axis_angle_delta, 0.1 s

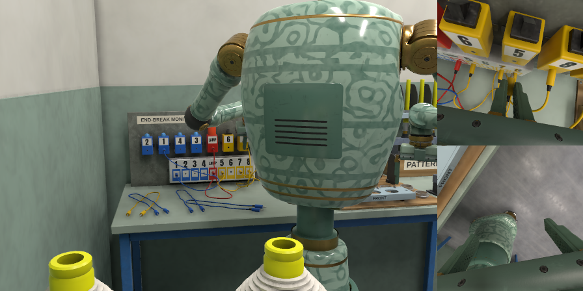R 363 -242 133, 0 0 -100, 0 -100 0, 110. L 523 418 180, 41 29 -87, 57 -82 -1, 11. Base. Camera -1039 -239 470, 88 45 -17, 45 -89 -1

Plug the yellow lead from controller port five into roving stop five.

right position: 0.0 0.0 0.0
left position: 0.3 0.2 0.0; rotation: 0.14 -0.27 -0.95 0.3; gripper: 0.0
base: 0.0 0.0 0.0
